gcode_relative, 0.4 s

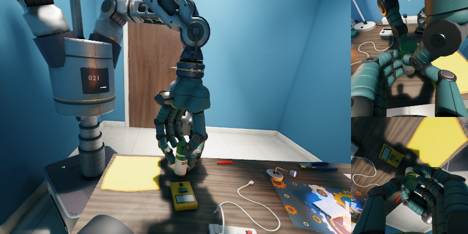R 810 1 879, 1 -1 -100, -100 8 -1, 35, tips 0 -28 235, 37 49 234, 0 35 234, -37 27 233. L 800 19 808, 59 -70 -41, -77 -64 -1, 39, tips 0 33 231, 37 -30 234, 0 -34 234, -37 -31 234. Camera 1107 -400 1161, -60 72 -34, 74 66 9

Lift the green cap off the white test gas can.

T1 G91 G1 X0.6 Y-0.3 Z1.8 A0.0 B0.0 C0.0 S20.3
T1 M100 (middle) 0.0 -1.5 0.0
T2 G91 G1 X-0.7 Y-0.2 Z-2.4 A0.0 B0.0 C0.0 S24.5
